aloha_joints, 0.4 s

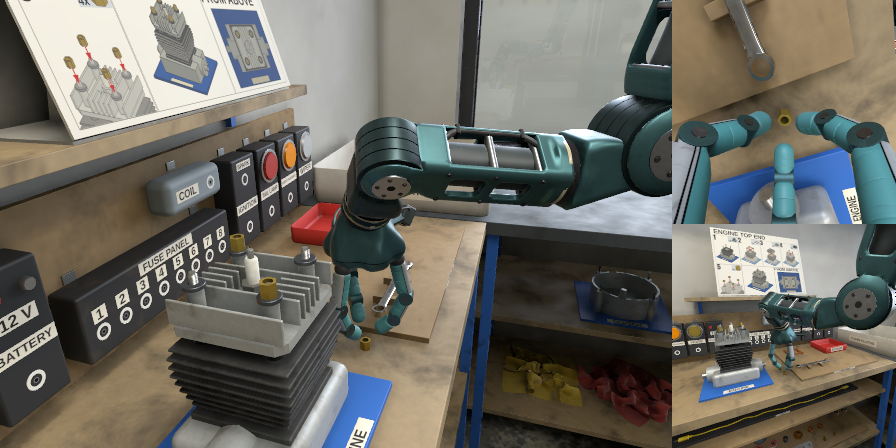R joints -43 7 90 -39 -87 -105, 390 194 882, 0 0 -100, -84 55 0, 25, tips 0 -22 153, 18 10 152, -18 10 152. Torso joints 813. Base. Camera 81 627 1231, 58 -72 -37, -79 -62 -4
[-0.749, 0.125, 1.577, -0.678, -1.516, -1.839, 0.17, 0.000, -0.022, 0.153, 0.018, 0.010, 0.152, -0.018, 0.010, 0.152, 0.813, 0.000, 0.000, 0.000]

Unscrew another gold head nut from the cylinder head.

[-0.743, 0.170, 1.915, -0.623, -1.708, -2.223, 0.17, 0.000, -0.021, 0.153, 0.018, 0.010, 0.152, -0.018, 0.010, 0.153, 0.813, 0.000, 0.000, 0.000]
